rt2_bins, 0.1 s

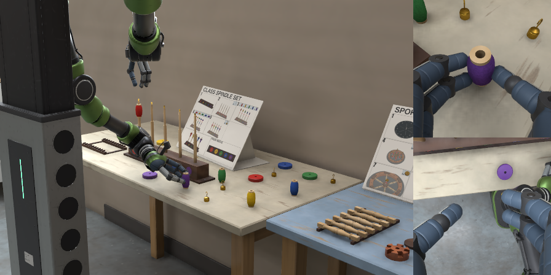R 515 324 347, 1 -8 -100, -9 -99 7, 41, tips 0 -30 146, 12 28 147, -12 29 147. L 454 27 42, 43 -74 -53, -86 -50 0, 20, tips 0 18 145, 12 -22 146, -12 -17 146. Base. Camera -931 -1408 740, 70 66 -26, 69 -73 0

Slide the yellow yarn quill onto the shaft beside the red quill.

0 128 128 128 128 128 128 173 128 128 128 128 128 128 128 128 128 128 128 128 128 128 128 242 128 131 129 128 126 128 128 124 129 128 128 128
